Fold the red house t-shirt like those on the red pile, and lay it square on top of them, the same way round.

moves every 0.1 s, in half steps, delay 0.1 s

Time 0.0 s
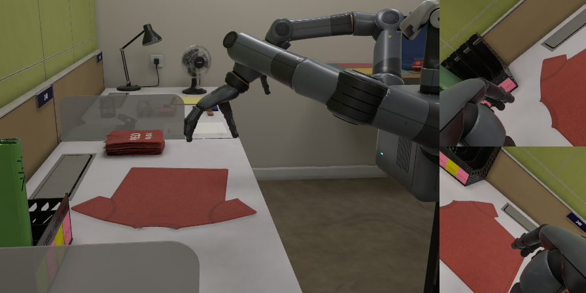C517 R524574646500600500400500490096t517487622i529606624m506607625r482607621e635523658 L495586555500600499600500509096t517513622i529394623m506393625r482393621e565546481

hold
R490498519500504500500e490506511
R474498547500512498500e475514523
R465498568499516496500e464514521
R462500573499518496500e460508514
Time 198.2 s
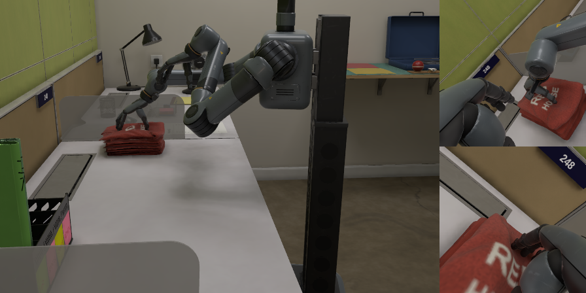C517 R409631744498600500400499493096t518491622i529605624m506607625r482607621e513582786 L459578709487599505592514462096t517511622i529395624m506395625r482395621e485594629

R500484500i500501499m500500499
R500474502
R502462501e501492506
R504454501e501490506
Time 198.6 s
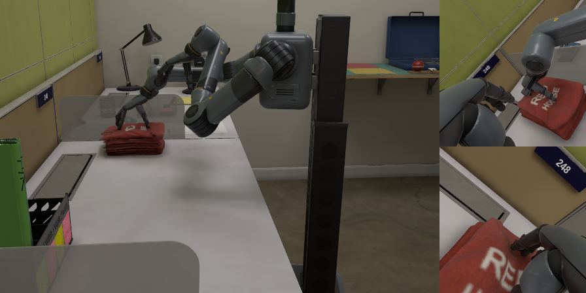C517 R409626744499600500400499493096t517487622i529603625m506607624r482607621e513580787 L459578709487599505592514462096t517511622i529395624m506395625r482395621e485594629

R507454503
R518454508500502500500
R538456514499506502500
R549456515499508502500
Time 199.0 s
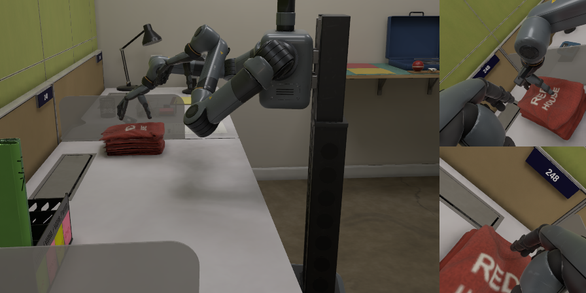C517 R412616745498600500400498494096t517487622i529602625m506607624r482607621e514577790 L458579709487599505592514463096t517511622i529395624m506395625r482395621e485593629

R553454516500508500500
R551454517500508500500
R551456517500508500500e538482528
R551462515500508500500
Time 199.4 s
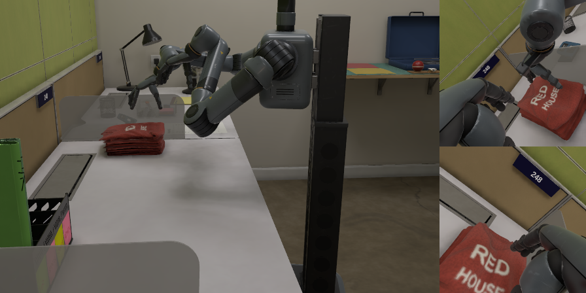C517 R424606749496600500400496501096t517487622i529602625m506607624r482607621e522572797 L459578709487599505592514462096t517511622i529395624m506395625r482395621e485593629

R552470512500508500500
R552472510500506500500
R553472508500506500500
R553474508500506500500
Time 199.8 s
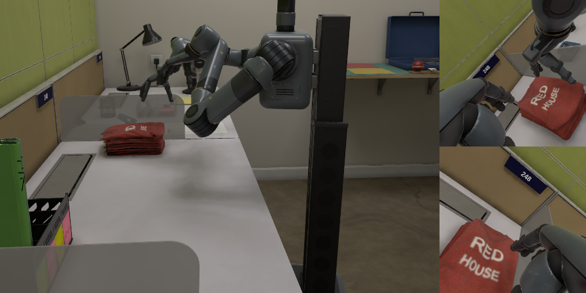C517 R435599751495600500400495506096t517487622i529602625m506607624r482607621e531568803 L459578709487599505592514462096t517511622i529395624m506395625r482395621e485594629

R551474508500506500500e541476517
R552474510500506502500e545474516
R552474510500506502500
R552472510500506500500
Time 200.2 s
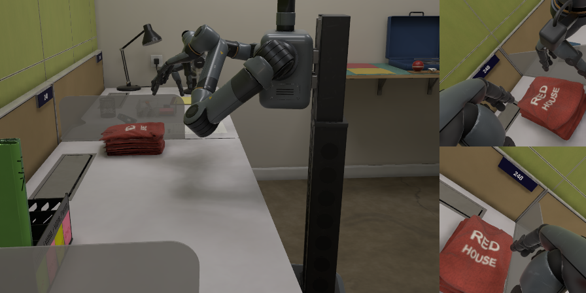C517 R447594753494600501401494511096t517487622i529602625m506607624r482607621e541562807 L459579709487599505592514462096t517511622i529395624m506395625r482395621e485593629

R552472510500506500500
R552474510500506500500e554460510
R551474508500506500500e550466504
R536482506
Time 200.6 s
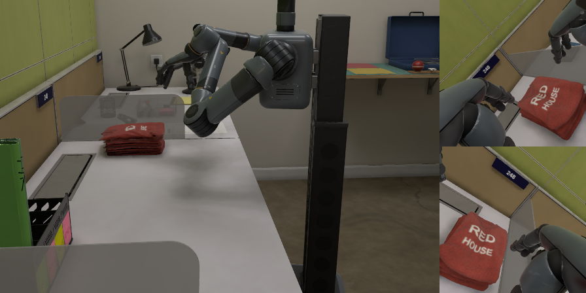C517 R458588756493600501401493516096t517487622i529602625m506607624r482607621e552552810 L459578709487599505592514462096t517511622i529395624m506395625r482395621e485593629

R515494501
hold
R498500500
hold
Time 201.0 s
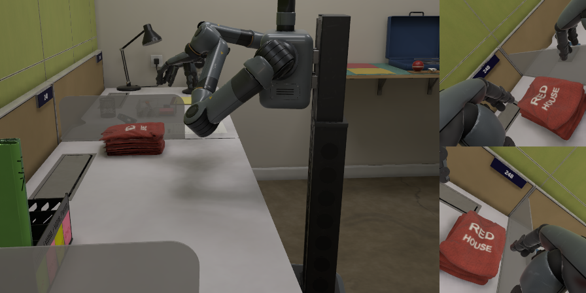C517 R461586756493600501402493517096t517487622i529602625m506607624r482607621e557550810 L459579709487599505592514462096t517511622i529395624m506395625r482395621e485593629

hold
hold
hold
hold
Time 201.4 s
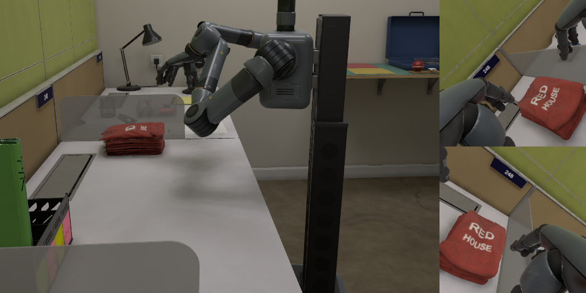C517 R462586756493600501402493516096t517487622i529602625m506607624r482607621e557550810 L459578709487599505592514462096t517511622i529395624m506395625r482395621e485593629

hold
hold
hold
hold
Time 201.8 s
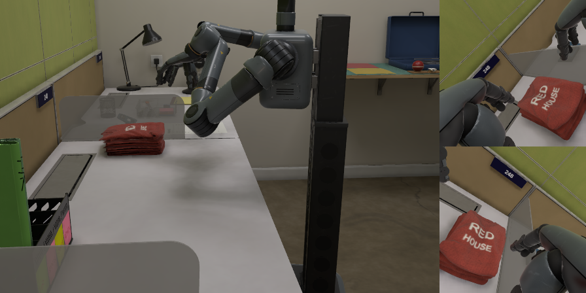C517 R462586756493600501402493517096t517487622i529602625m506607624r482607621e557550810 L459578709487599505592514462096t517511622i529395624m506395625r482395621e485593629

hold
hold
hold
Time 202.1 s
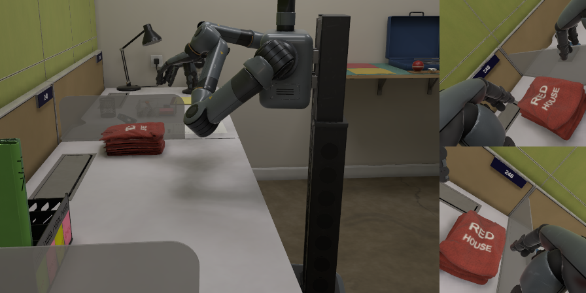C517 R462586756493600501402493517096t517487622i529602625m506607624r482607621e557550810 L459578709487599505592514462096t517511622i529395624m506395625r482395621e485593629

hold
hold
hold
hold
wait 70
done
